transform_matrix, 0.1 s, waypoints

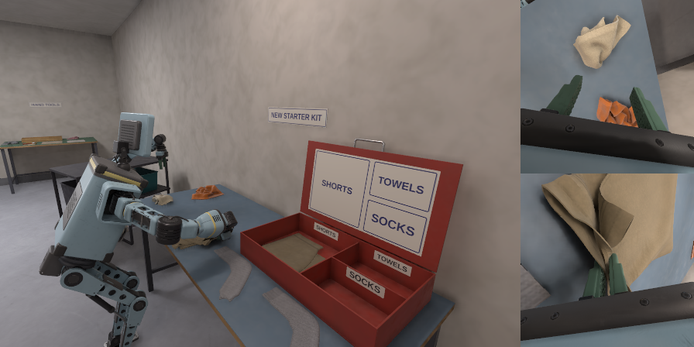R 498 -382 852, 6 67 -74, -1 74 67, 8. L 455 417 1093, 1 0 -100, 58 82 0, 70. Base. Camera -94 -1556 1561, 58 78 -26, 80 -59 1
right matrix: -0.998 -0.008 0.063 0.498 0.037 0.738 0.674 -0.382 -0.052 0.675 -0.736 0.852; gripper: 0.008
left matrix: -0.816 0.578 0.011 0.455 0.578 0.816 -0.004 0.417 -0.012 0.003 -1.000 1.093; gripper: 0.070
base: 0.000 0.000 0.000

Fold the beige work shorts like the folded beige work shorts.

right matrix: -0.998 -0.005 0.065 0.497 0.040 0.737 0.674 -0.376 -0.051 0.675 -0.736 0.856; gripper: 0.024
left matrix: -0.821 0.571 0.008 0.455 0.571 0.821 -0.006 0.418 -0.010 0.000 -1.000 1.093
